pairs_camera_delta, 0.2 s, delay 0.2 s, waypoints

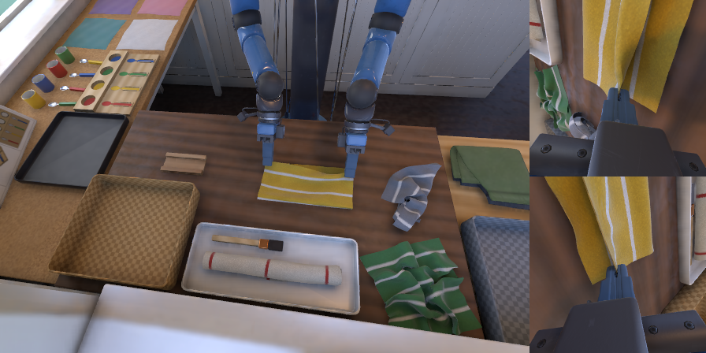R 10 -47 805, -2 93 37, -22 36 -91, 2. L 252 -11 767, -2 93 37, 22 -35 91, 2. Base. Camera 1540, -6 -49 -87

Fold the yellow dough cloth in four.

R: position x=+5 y=+2 z=+11 rotation rx=+1.2 ry=-3.7 rz=-1.2 grip=-2 | L: position x=+7 y=-12 z=+18 rotation rx=+2.0 ry=-4.0 rz=-1.7 grip=-2 | base forward=+0 left=+0 turn_left=+0.0
